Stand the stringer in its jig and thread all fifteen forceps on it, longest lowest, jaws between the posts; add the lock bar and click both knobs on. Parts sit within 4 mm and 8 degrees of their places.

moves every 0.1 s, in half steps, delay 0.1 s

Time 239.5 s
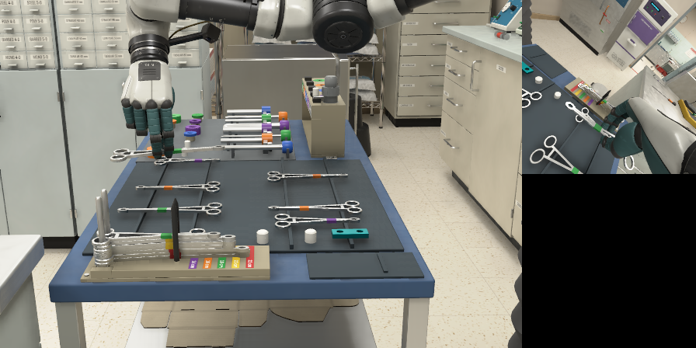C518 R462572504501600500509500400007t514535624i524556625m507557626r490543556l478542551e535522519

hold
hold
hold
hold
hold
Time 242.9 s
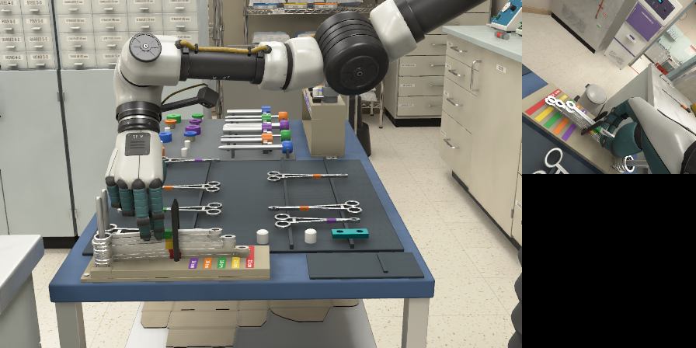C518 R462592469501600500507500400007t515535624i524557625m507557626r490543556l478542551e536534498

Rt500512496i499496499m499492496
Rt500504499i500499500m500497499
R506494498t500499500i500501500m500501500
Rt500497500i500503500m500503500
R506488500t500495500i500505500m500505500
R504480502t500493499i500508500m500510499r500500503l500499504
R504460502t500495499m500507499r500499503l500499503
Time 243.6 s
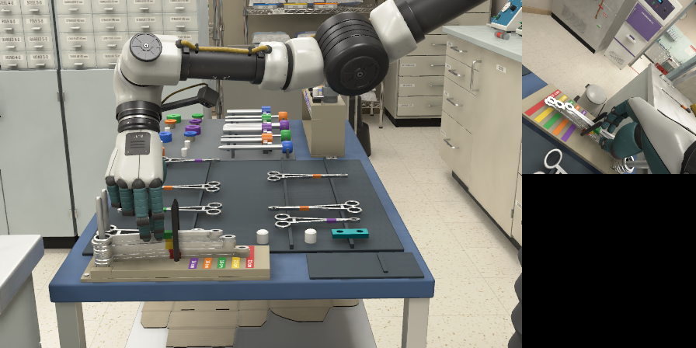C518 R462591468501600500507500400014t515531625i524560625m507560626r490543556l478542551e536535498

R504440502500502500500t500498500r500498507l501498506
R504422507500512500500r500499504l500499502
R504422515500526500500l501498503
R506446529500548500500r500500502l501499503
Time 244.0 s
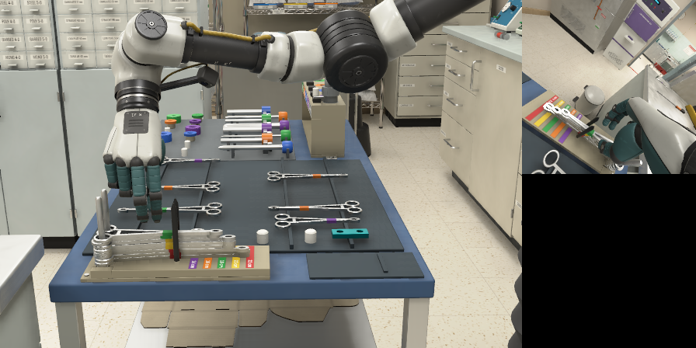C518 R462582469500600500504500400025t515527624i524566625m507567625r490541562l478540556e536534503

R507474539500566500500l501500504
R506500545500578500500r500500502l500500502
R505510546500584500500r500500502l500500501
R505514543500582500500
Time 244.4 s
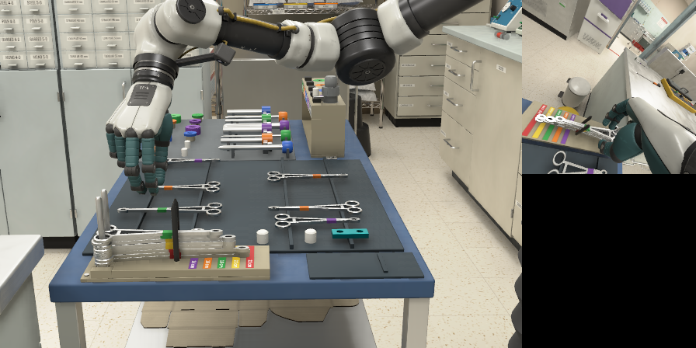C518 R462576475500600500468500405024t515527625i524566625m507567625r490541564l479539559e544535522

R505514540500580500500
R504514539500578500500r500499501
R504514539500578500500
R504514541500580500500
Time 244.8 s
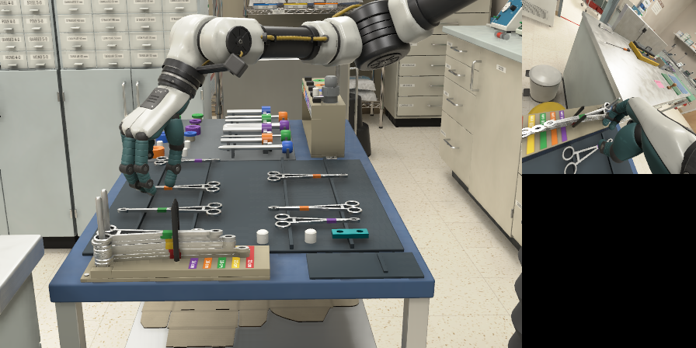C518 R463579484501600500425501434024t515527625i524566625m507567625r490541565l479539559e552532536

R503514544500582500500
R505516546500586500500
R504518549500590500500
R504518549500592500500
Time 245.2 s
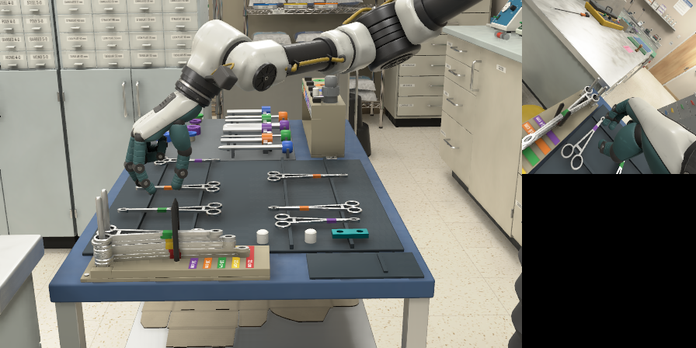C518 R463582492501600499402501480024t515527625i524566625m507567625r490540566l479539559e556534539

R503518550501594502500
R503518547503594500500
R504520549502594499500
R503518547502594499500
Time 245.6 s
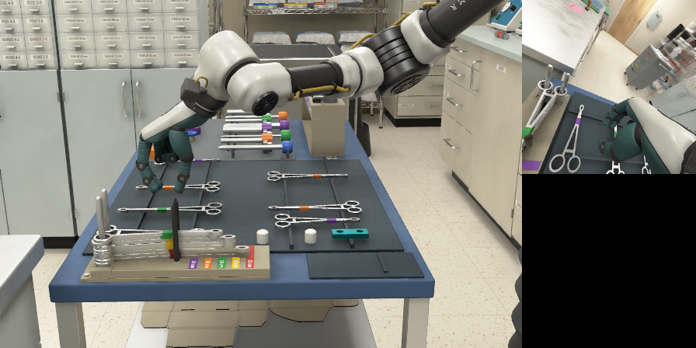C518 R463586501499600499408500538024t515527625i524566625m507567625r490540566l479539559e559544531

R504518549502594499500
R504518549502594499500
R506518547502590499500
R505516540502580499500
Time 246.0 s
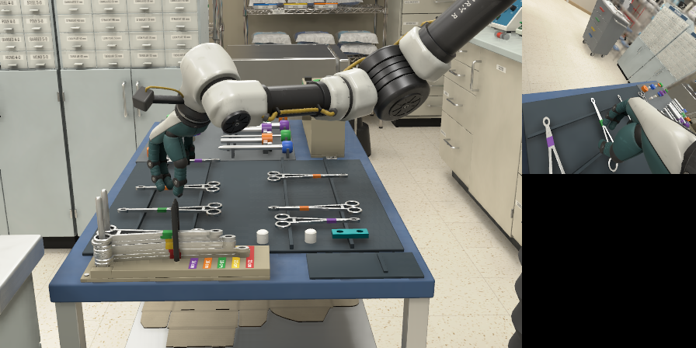C518 R463590511499600499445500584024t515527625i524566625m507567625r490540566l479539559e555550517

R504512533502566499500
R504506520500544500500
R505502512500526500500
R504498505
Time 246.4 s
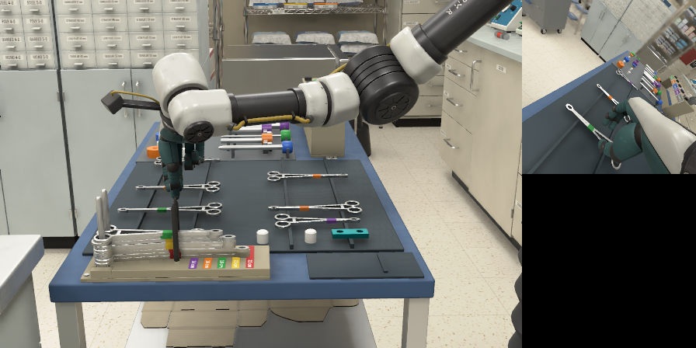C518 R464593518500600500486500599024t515527625i524566625m507567625r490540566l479539559e548548507

hold
hold
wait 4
R502498499
hold
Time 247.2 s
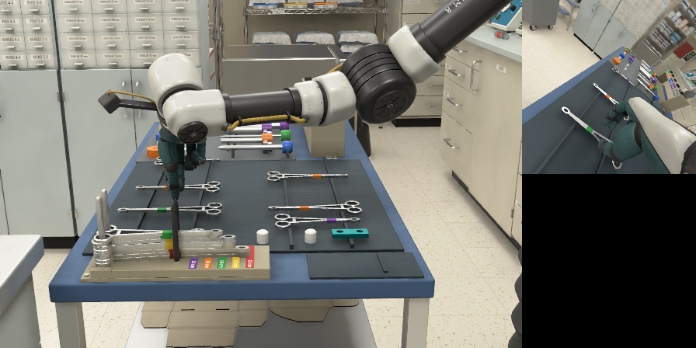C518 R464593518500600500491500600024t515527625i524566625m507567625r490540566l479539559e547547505

hold
hold
R503500500
R503506500
R502520499
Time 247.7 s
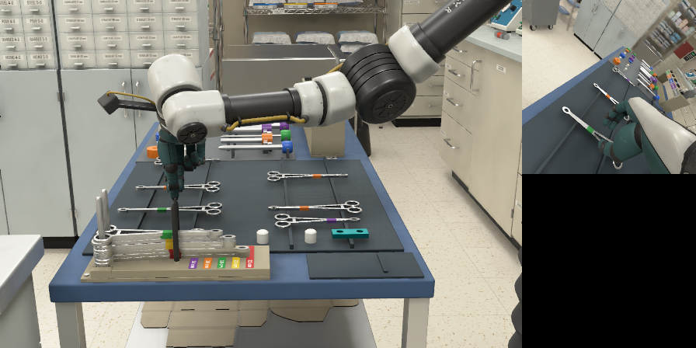C518 R463593518500600500491500600024t515527625i524566625m507567625r490540566l479539559e547547505

R500530497
R500534497
R500528500
R503520500
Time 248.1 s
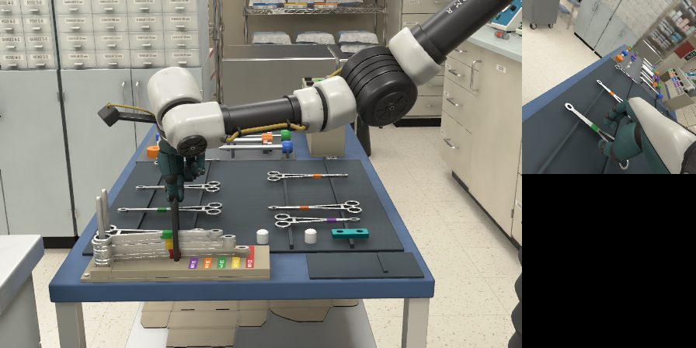C518 R463599518500600500491500600024t515527625i524566625m507567625r490540566l479539559e547548503

R503510500
hold
hold
hold
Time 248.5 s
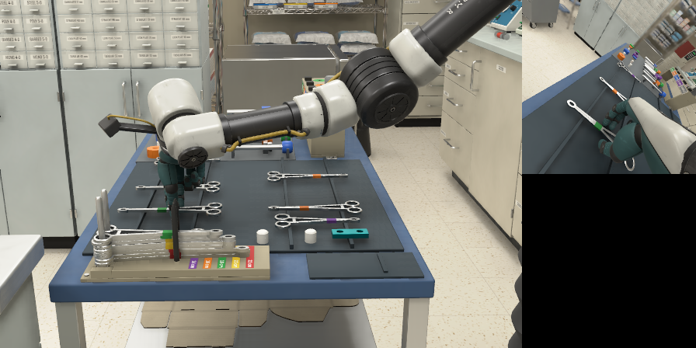C518 R463602518500600500491500600024t515527625i524566625m507567625r490540566l479539559e547548501

Rt500506500i500496500m500496500
hold
Ri500496500m500496500
Rt500505500i500496500m500496500
Rt500505500i500496500m500496500
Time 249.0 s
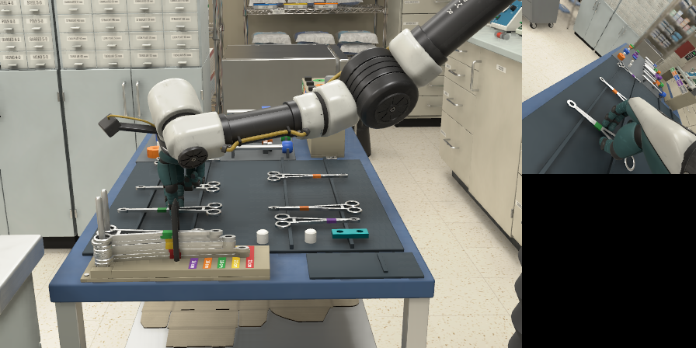C518 R463602518500600500491500600015t515532625i524562625m507563625r490540566l479539559e547548501

Rt500505500i500495500m500496500
Rt499500500i500495500m500495500
R503496500500502500500t500505498i499498499m500499499
Rt501512496i499497498m499497498r500501498l500501498
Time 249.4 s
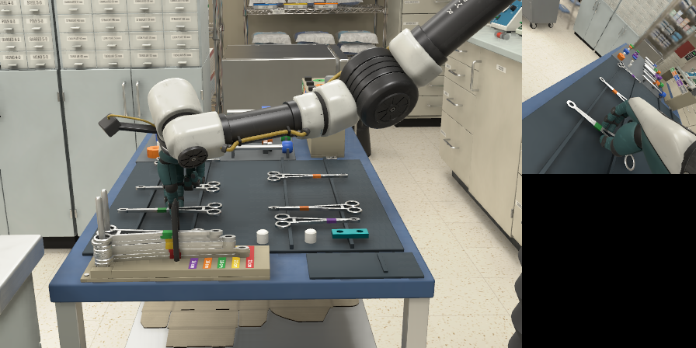C518 R463602518500600500491500600009t515535625i524559626m507559626r490540566l479539559e547548501

Rt502519494i498496498m499495497r500500497l501500497
R503494497t502516494i499494498m499493497r500500497l501501497
R504490499500498500500i499492498r500500497l501501497
R503482497500496500500t501514495m500492497r500500497
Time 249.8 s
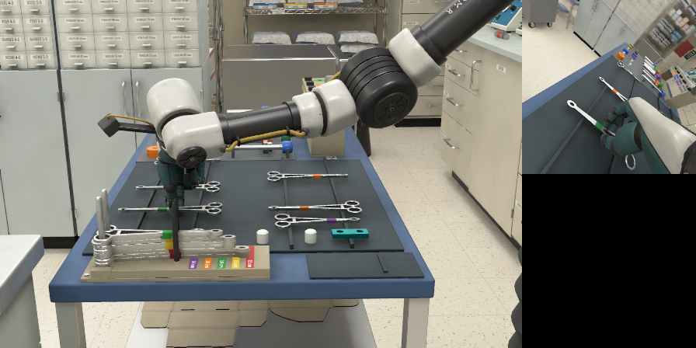C518 R463602518500600500492500600007t515538624i524559625m506560625r490540563l479539557e547548501

R502468499500494500500i498492497r500500497l500500498
R493456498500486500500r500500497l500500498
R482452494500470500500
R471456490500450500500r500501497l500501498
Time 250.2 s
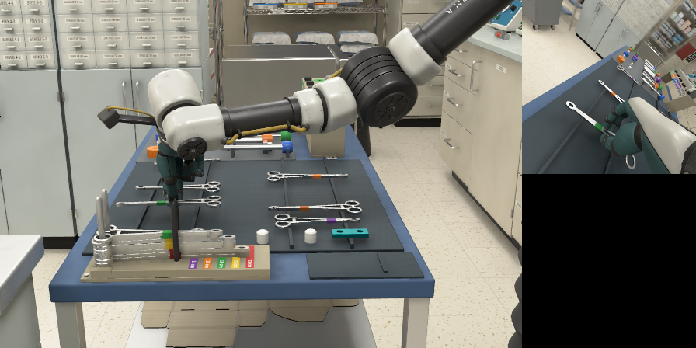C518 R462598518500600500488500599007t515537624i523558625m506559625r490540560l479540554e547548503

R460462484500432500500
R455468481500420500500
R454472476498414501500r499501499l500501499
R458474472498412501500
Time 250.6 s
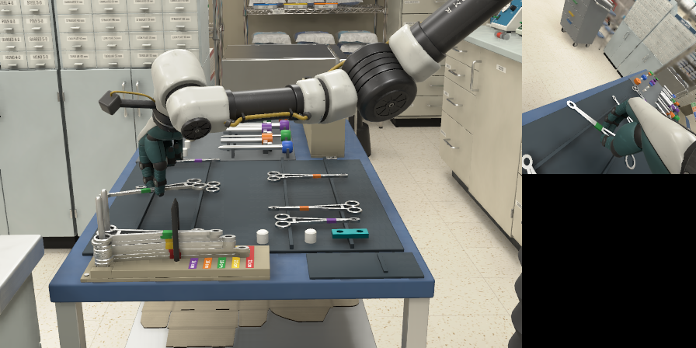C518 R457592516501600500457500590007t515537624i523558625m506559625r490541557l479541552e548547509

R463474469498412501500
R470474468498412501500r500501499
R476474465498412501500
R483474467498410501500
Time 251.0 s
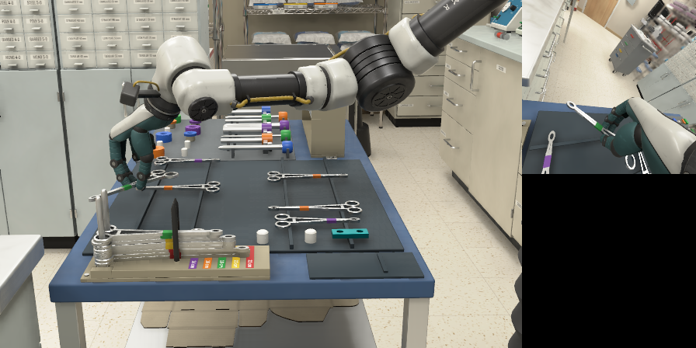C518 R448587510501600500412501548007t515537624i523558625m506559625r490542556l478542551e549544517

R490474469498412501500
R498474473498414501500
R505474475498416501500
R513476478498418501500
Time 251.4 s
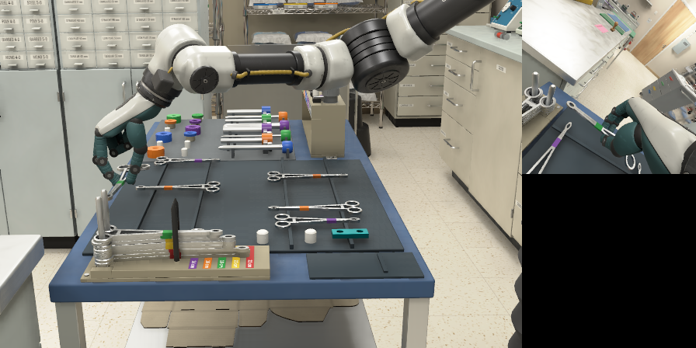C518 R445583504500600500400500493007t515537624i523558625m506559625r490542556l478542551e548538525

R517476480497418500500
R524476485499420498500
R528476490499420498500
R535474494500418500500
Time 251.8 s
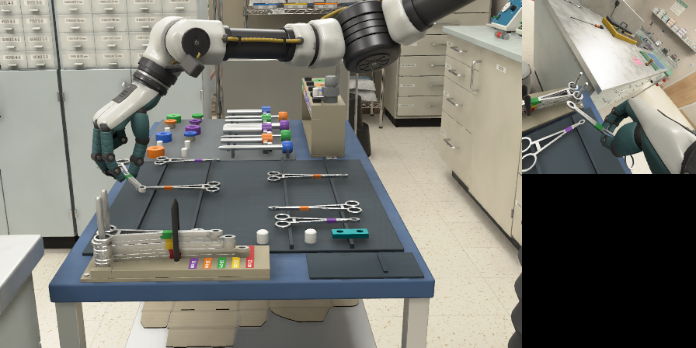C518 R447580501500600500417500444007t515537624i523558625m506559625r490542556l478542551e546531529

R537474500498416501500
R542474504499416498500
R546474511499414498500
R547476512499418498500
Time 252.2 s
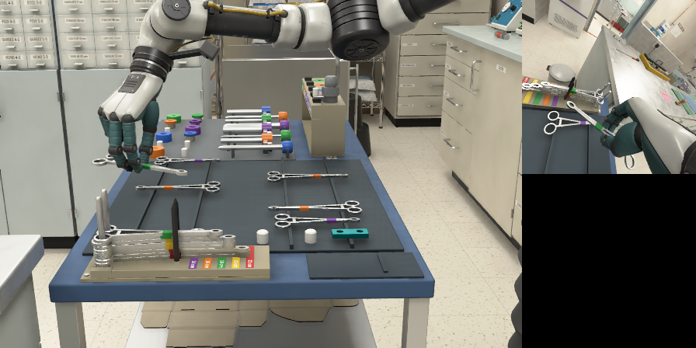C518 R453576501500600500456500410007t515537624i523558625m506559625r490542556l478542551e541526527

R543478514500428500500
R536484512500446500500
R525488508502466499500
R517494504500482497500t501514495i500494498m499492496r500501500
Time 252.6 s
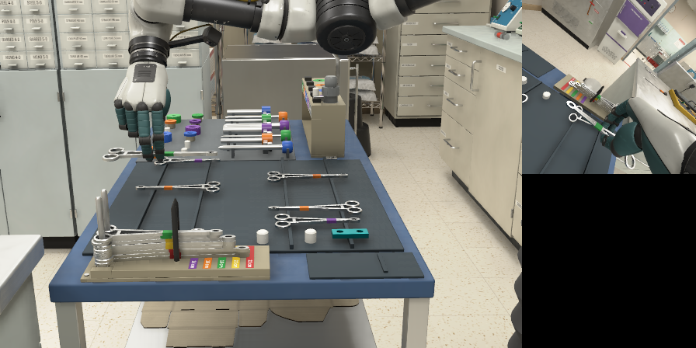C518 R460572503499600500501500400007t515537624i523558625m506559625r490542556l478542551e536522520

hold
hold
hold
hold
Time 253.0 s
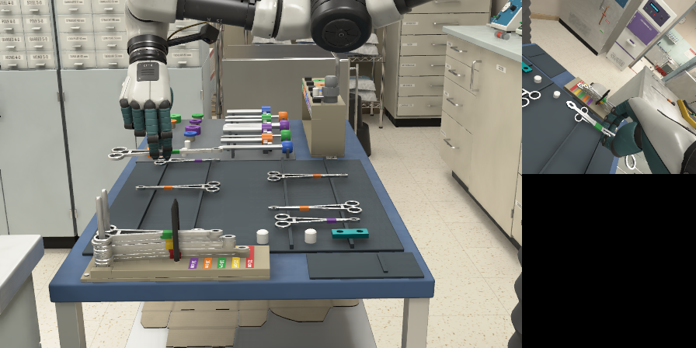C518 R461572504501600500509499400007t515537624i524558625m506559625r490543556l478542551e534521517

hold
R509494498
hold
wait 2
R508494494
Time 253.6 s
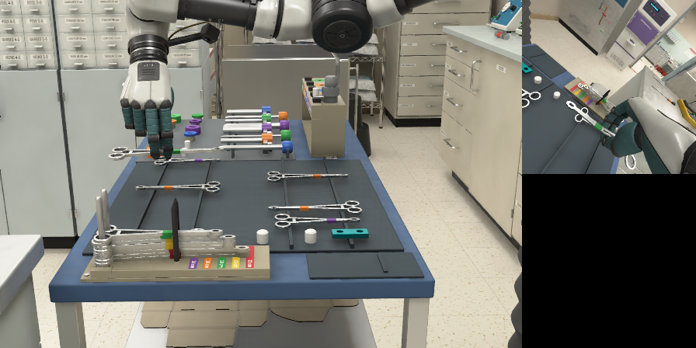C518 R461572504501600500509500400007t515537624i524558625m506559625r490543556l478542551e534521518

R507494486
R507492465
R506490442500502500500
R506486414
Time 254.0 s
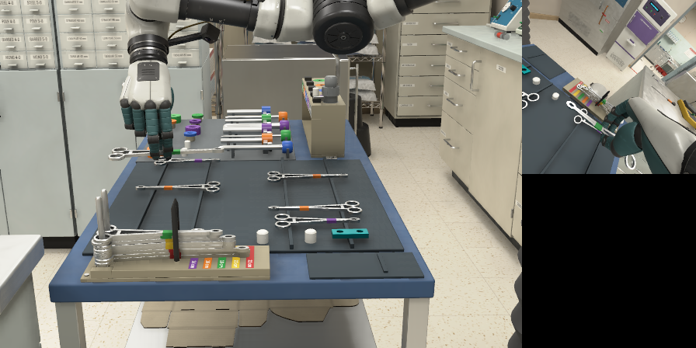C518 R462572502501600500509500400007t515537624i524558625m506559625r490543556l478542551e535522518

R506484398500504500500
R506484390
R505488394501504502500
R505502407
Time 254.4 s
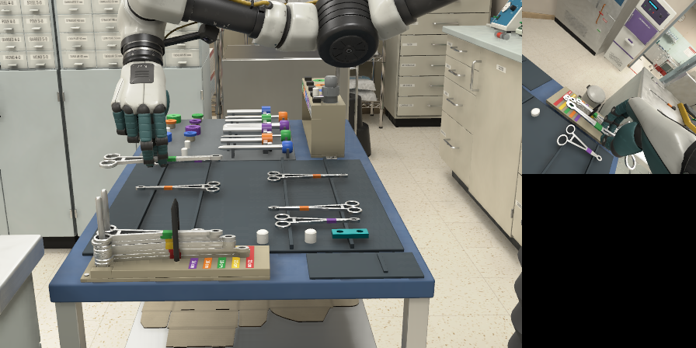C518 R462570485501600500507500400007t515537624i524558625m506559625r490543556l478542551e536527514

R503520426
R504546455498502501500
R503566476
R505576493
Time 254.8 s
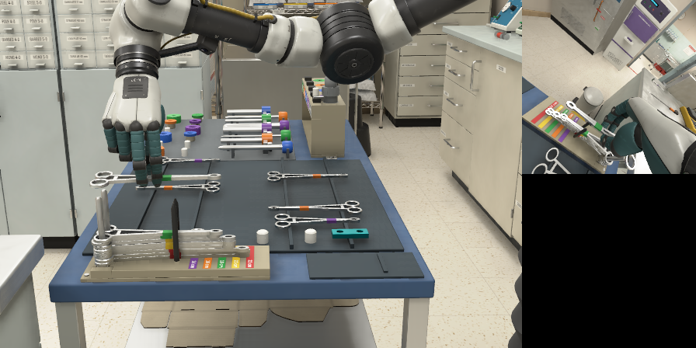C518 R462573470500600500506500400007t515537624i524558625m506559625r490543556l478542551e536532505

R506570500
R504554502
R504534502
R504518499
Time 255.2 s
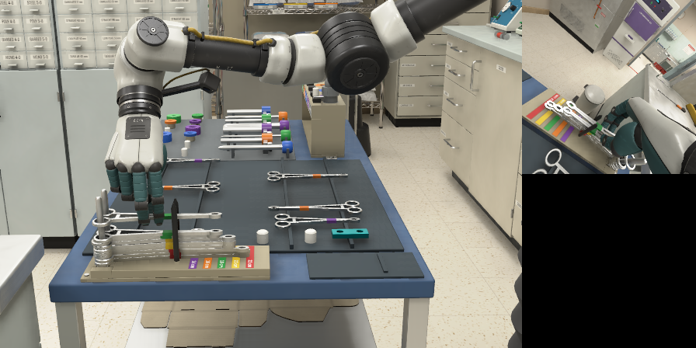C518 R462587469500600500505500400007t515537624i524558625m506559625r490543556l478542551e537535502

R504506499
hold
hold
Rt500511497i499495499m500494498
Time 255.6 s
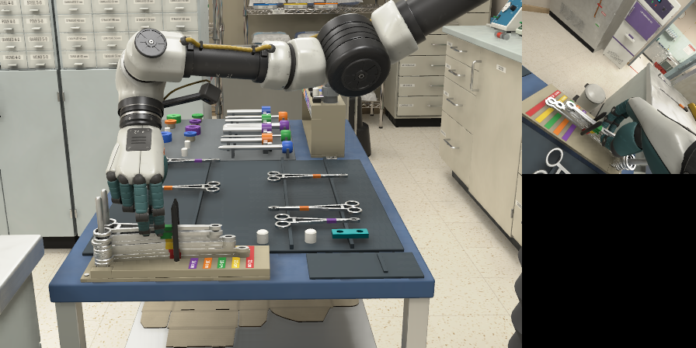C518 R462590469500600500505500400007t515537624i524558625m506559625r490543556l478542551e537536501

R506496500t500504499i500498499m500498499
Rt500499500i500501500m500501500
R506494500t500497500i500504500m500503500
R504490499t500495500i500505500m500505500
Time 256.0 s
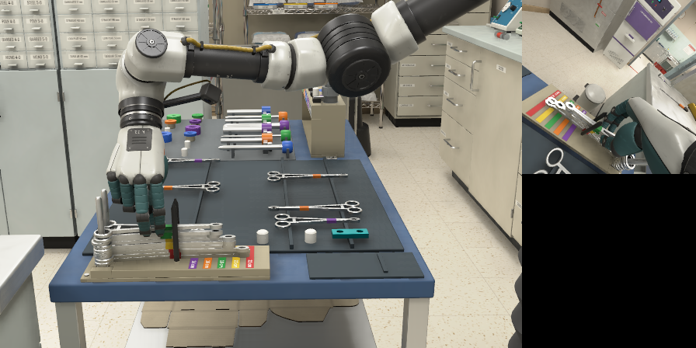C518 R462590469500600500505500400009t515535625i524559625m506560625r490543556l478542551e537536501

R504482499t500492499i500507500m500507500r500498503l501498502
R504464499t500494500i500505500m500504500r500497504l500499503
R504444499500502500500r500498506l501498506
R509426498500510500500
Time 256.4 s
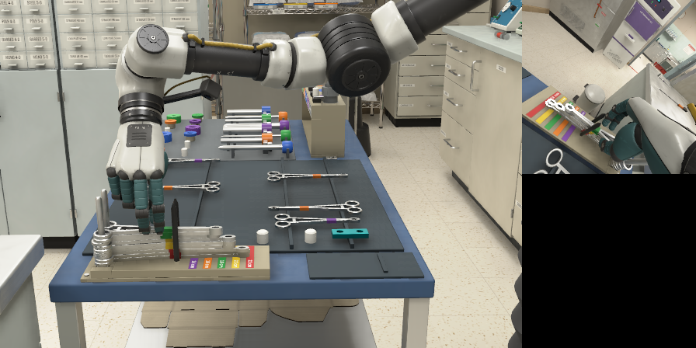C518 R462588469500600500505500400023t515528624i524566625m506566625r490541559l479540553e537536502

R513422497500518500500i499500500l500500503
R522438495500534500500r500500502l500500502
R529460491500548500500r500500502l500500502
R538482489500560500500r500500502
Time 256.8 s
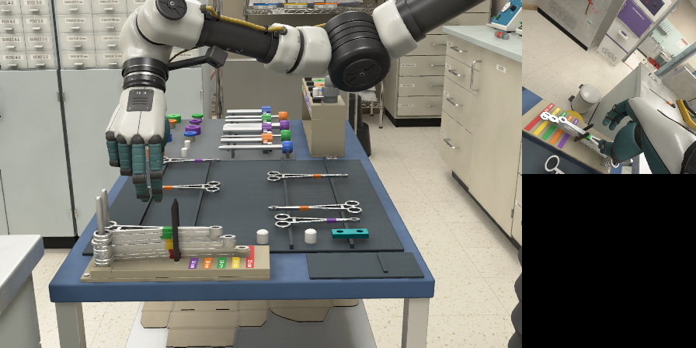C518 R464575469500600500494500400024t515527625i524566625m506566625r490540563l478540558e539536511

R538492486500566500500r500500502
R540496485500568500500
R538496483497570500500
R541496484498570501500
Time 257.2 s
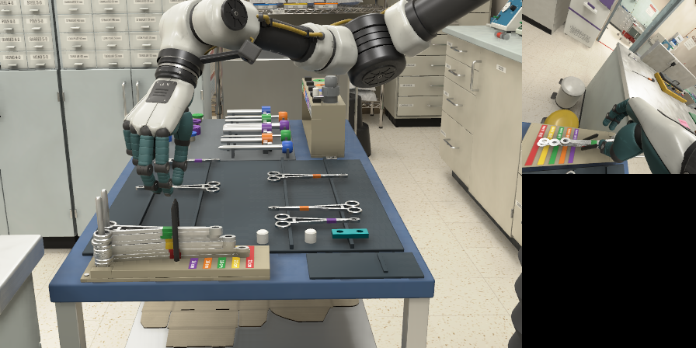C518 R470573467500600501455501410024t515527625i523566625m506566625r490540566l478539559e549538526

R541498484500574500500
R543504482500578500500
R544510481499582498500
R547520481500586500500
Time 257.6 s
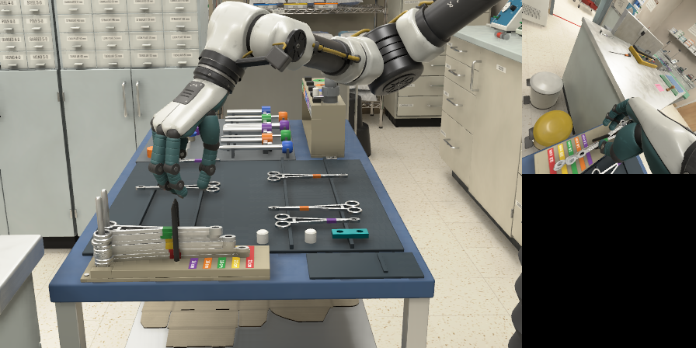C518 R478573464500600500420500440024t515527625i523566625m506566625r490540566l479539559e556544529

R547528481500590500500
R550536481502590499500
R549540480502590499500
R550544481503588497500
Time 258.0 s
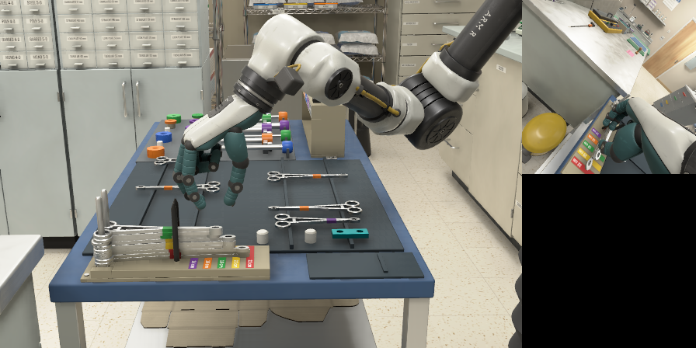C518 R486578461499600499400499492024t515527625i523566625m506566625r490540566l479539559e569562509

R549544480502590499500
R549542480502588499500
R549540480502588499500
R543536482502576499500
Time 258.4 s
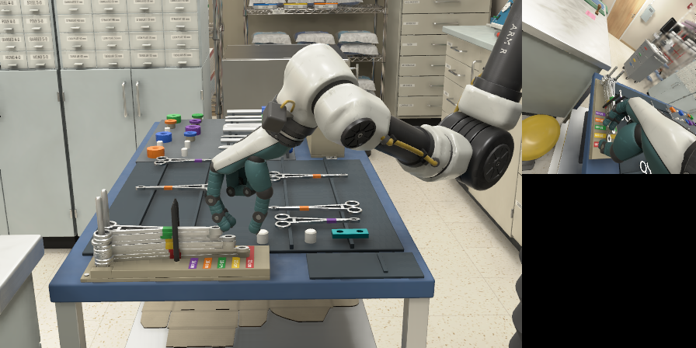C518 R495586458499600499412500547024t515527625i523566625m506566625r490540566l479539559e580570485

R537530485502564499500
R525520489502542499500
R513510494502524499500
R506502498
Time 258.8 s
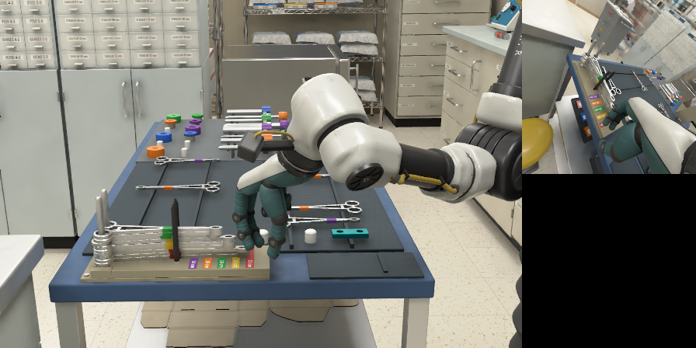C518 R501593455500600500439500579024t515527625i523566625m506566625r490540566l479539559e583570473

hold
hold
R503496500500500500500
B500500499
B500501492
